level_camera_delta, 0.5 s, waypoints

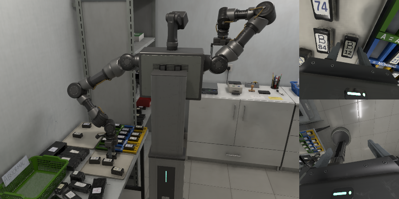R 476 341 1620, 0 100 0, 99 0 -16, 110. L -261 942 1371, 0 100 0, 18 0 98, 52. Base. Camera 1729, 0 37 93, 100 1 0

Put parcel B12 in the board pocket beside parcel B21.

R500500500 L500500500500500500482 B500500499
